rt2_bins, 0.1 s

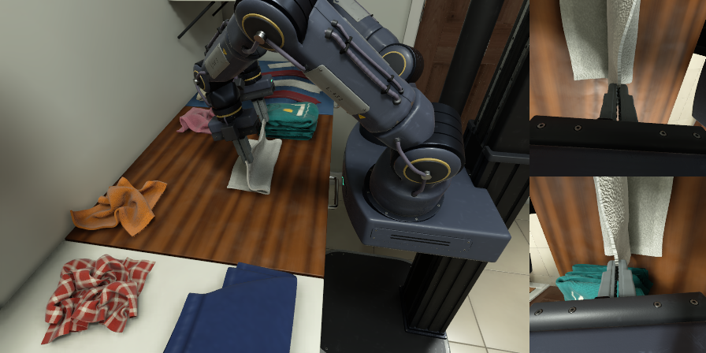R 427 -150 898, -28 0 -96, 96 1 -28, 3. L 423 72 897, -28 0 -96, -96 0 28, 3. Base. Camera 229 719 1349, 18 -78 -61, -98 -21 -3

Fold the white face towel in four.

0 121 128 132 128 124 128 247 121 128 132 128 124 128 250 128 128 128
